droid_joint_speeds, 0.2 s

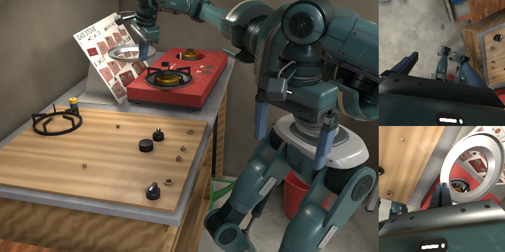R joints 83 96 -64 126 -93 111 21, 298 -461 216, 3 -26 -96, 10 -96 26, 3. L joints 119 70 -89 127 -64 106 -107, 315 272 269, 0 0 -100, 22 -98 0, 110. Torso joints 350. Base. Camera 699 643 586, -41 -78 -48, -89 46 0

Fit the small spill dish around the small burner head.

[0.03, 0.81, -0.06, 0.13, 0.10, -0.08, 0.07, 1.00, 0.00, 0.00, 0.00, 0.00, 0.00, 0.00, 0.00, 0.00, 0.001, 0.000, 0.000, 0.00]
